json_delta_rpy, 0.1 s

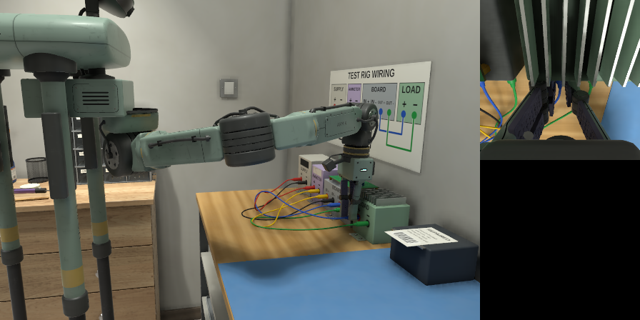R 771 -82 881, -3 0 -100, 4 -100 0, 11. Base. Camera 343 -918 1194, 16 97 -19, 99 -16 0

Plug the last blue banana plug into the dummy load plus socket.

{"arm": {"position": {"x": -2.9, "y": -0.2, "z": 0.1}, "rotation": {"roll": -0.2, "pitch": -0.1, "yaw": 0.1}, "grip": 0.00}}
